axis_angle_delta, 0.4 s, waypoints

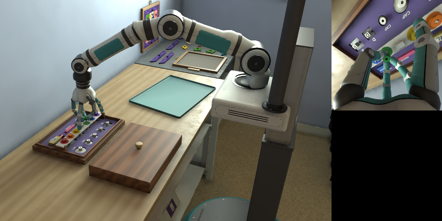R 727 220 82, 0 0 -100, 100 -2 0, 15, tips 0 -15 146, 89 -29 145, 9 13 146, -9 13 147, -89 -29 145. Base. Camera -78 1371 866, 30 -83 -48, -93 -36 4

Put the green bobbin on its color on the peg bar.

position: -0.2 0.2 -0.1; rotation: -0.90 -0.44 -0.02 1.0; gripper: 0.0; thumb: 0.0 1.1 -0.6; index: 0.0 0.0 0.0; middle: -0.5 -0.7 -0.5; ring: 0.5 -0.9 -0.5; little: 0.0 0.0 0.0
base: 0.0 0.0 0.0
